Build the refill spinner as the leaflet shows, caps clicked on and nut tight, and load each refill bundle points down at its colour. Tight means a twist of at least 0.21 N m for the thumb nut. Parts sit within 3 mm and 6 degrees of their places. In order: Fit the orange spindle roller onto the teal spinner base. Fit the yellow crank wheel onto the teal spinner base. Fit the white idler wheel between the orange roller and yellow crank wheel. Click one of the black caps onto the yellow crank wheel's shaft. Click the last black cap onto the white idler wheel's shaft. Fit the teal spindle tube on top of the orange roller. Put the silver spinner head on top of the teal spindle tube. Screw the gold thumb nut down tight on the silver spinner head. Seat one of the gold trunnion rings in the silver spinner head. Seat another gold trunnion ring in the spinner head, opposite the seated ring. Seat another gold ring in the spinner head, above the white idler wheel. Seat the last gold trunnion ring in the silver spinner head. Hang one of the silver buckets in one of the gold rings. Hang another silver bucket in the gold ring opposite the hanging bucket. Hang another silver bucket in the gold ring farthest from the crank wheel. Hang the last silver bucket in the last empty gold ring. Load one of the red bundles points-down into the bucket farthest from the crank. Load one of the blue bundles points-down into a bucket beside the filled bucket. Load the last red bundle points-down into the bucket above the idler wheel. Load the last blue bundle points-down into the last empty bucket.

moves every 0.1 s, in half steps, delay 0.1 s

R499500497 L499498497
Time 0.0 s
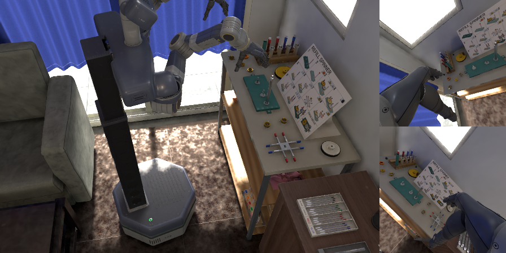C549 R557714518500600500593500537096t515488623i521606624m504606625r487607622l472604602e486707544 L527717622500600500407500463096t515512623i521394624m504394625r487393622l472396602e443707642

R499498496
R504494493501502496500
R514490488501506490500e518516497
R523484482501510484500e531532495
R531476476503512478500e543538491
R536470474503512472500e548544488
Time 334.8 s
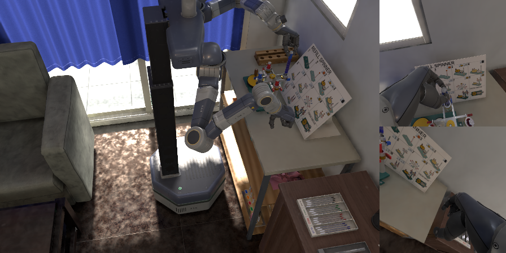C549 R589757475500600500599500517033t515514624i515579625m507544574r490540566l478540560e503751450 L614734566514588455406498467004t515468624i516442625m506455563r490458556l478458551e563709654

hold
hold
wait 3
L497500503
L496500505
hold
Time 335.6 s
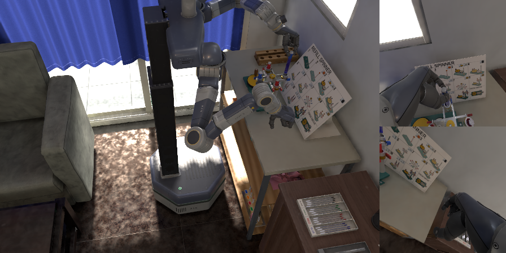C549 R589758474500600500599500517033t515514624i515579625m507544574r490540566l478540560e502751450 L614734566514588455406498467004t516468624i516442625m506455563r490457556l478458551e563709655

hold
hold
L496502501501502496500
L496504501502502494500
L495506503
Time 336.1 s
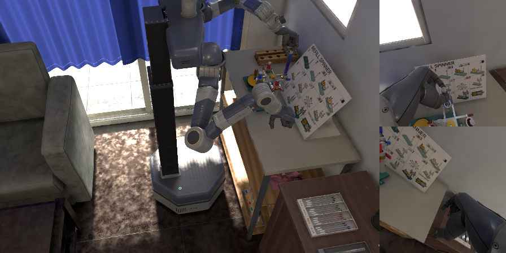C549 R589758474500600500599500517033t515514624i515579625m507544574r490540566l478540560e502751450 L614734566515588455405500468004t516468624i516442625m506455563r490457556l478458551e563710655

L497508503
L497508501
L497508501
hold
hold
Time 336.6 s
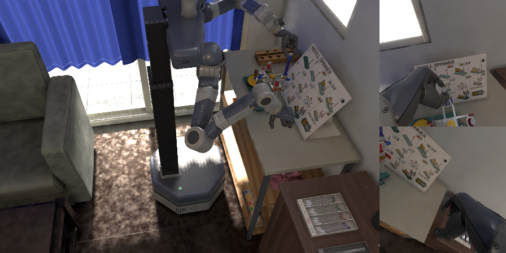C549 R589758474500600500599500517033t515514624i515579625m507544574r490540566l478540560e502751450 L614737566516588455405501468004t516468624i516442625m506455563r490457556l478458551e563711655

hold
L497506503e499498504
L497516501e498504506
L497528501e500514500
L497538501e500520500
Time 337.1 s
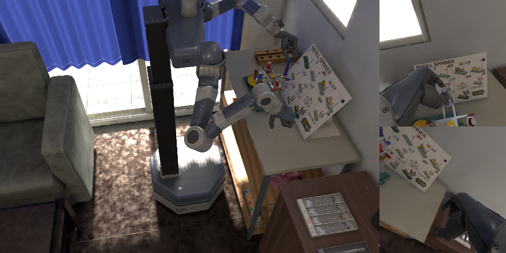C549 R588758475500600500599500517033t515514624i515579625m507544574r490540566l478540560e502750451 L614740566516588455405501468004t516468624i516442625m506455563r490457556l478458551e562711656

L497546501e499522504
L497554503
L497556501
L497554501
L497544501
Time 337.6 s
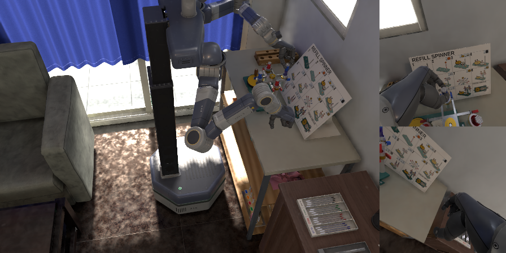C549 R588757474500600500599500517033t515514624i515579625m507544574r490540566l478540560e502751450 L614754566516588455405501468004t516468624i516442625m506455563r490457556l478458551e562719657

L499532502t500489497e498514499
L497516501e499500502
hold
hold
hold
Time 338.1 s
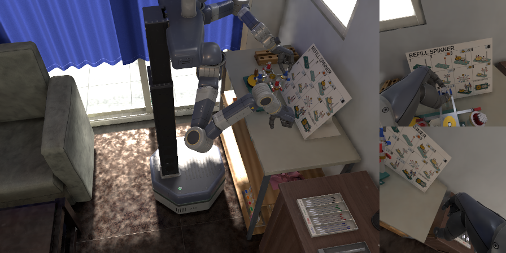C549 R588758474500600500599500517033t515514624i515579625m507544574r490540566l478540560e502751450 L614760566516588455405501468004t516468624i516442625m506455563r490457556l478458551e561722657

Lt500491498i501509498
Lt500497499i500503499
Lt500501500i500499500
Lt500502500i500498500
Lt500503500i500497500
Lt500504500i499496500
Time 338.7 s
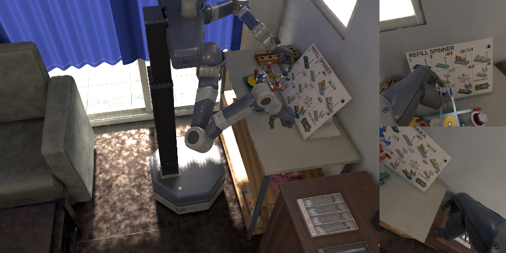C549 R588758474500600500599500517033t515514624i515579625m507544574r490540566l478540560e503751450 L614760566516588455405501468007t515470624i516440626m506455563r490457556l478458551e561722657

Lt500511500i499487500m500501505r500501502l500502504
Lt500515500i500483500m500501504r500502506l500501503
Lt500511500m500501508r500501504l501502506
Lm500500506l501501504
Lt500502500i500498500m500500506r500500502l500500503
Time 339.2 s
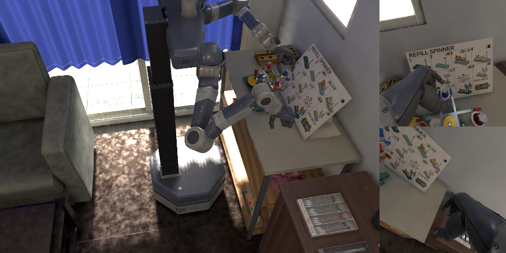C549 R588758474500600500599500517033t515514624i515579625m507544574r490540566l478540560e502751450 L614760566516588455405501468030t515484624i515422626m507457570r490459561l478460556e561722657

Ll500500502
Lr500500502
Lr500500502
Lr500500502l501500501
Lr500500502
L499498502
L499496502r500501501
L497492501r500501501
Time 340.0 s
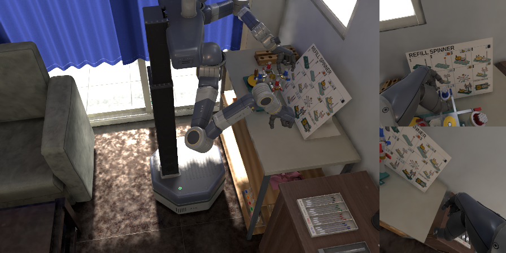C549 R588758474500600500599500517033t515514624i515579625m507544574r490540566l478540560e502751450 L614760566516588455405501468032t515486624i515421626m506456574r490459565l479461559e561722657

L496478501
L494464504
L490452518504502501500
L483450534510504503500
L471462556515504505500e478462535
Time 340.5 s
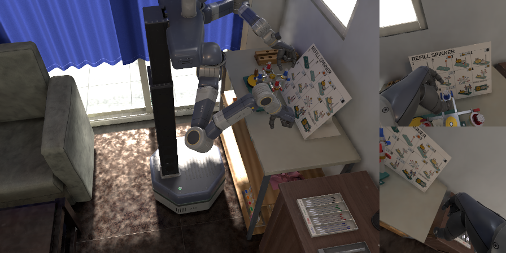C549 R589758474500600500599500517033t515514624i515579625m507544574r490540566l478540560e502751450 L613752568515589456405501469032t515486624i515421626m506456574r490460566l479461559e561719658

L463478576519506506500e465468550
L458484585521508507500e458474554
L458488585523508507500e455470549
L459486581525508508500
L459488581525508508500
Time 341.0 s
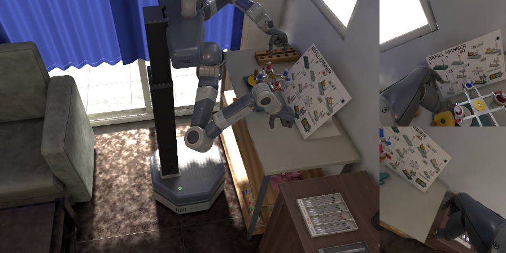C549 R588757475500600500599500517033t515514624i515579625m507544574r490540566l478540560e502751450 L603746588508596472403501474032t515486624i515421626m506456574r490460566l479461559e551710670

L459488581523508505500
L459488581523506505500e445478541
L463488576520506504500e442478536
L467492565515504505500
L477504545511504504500
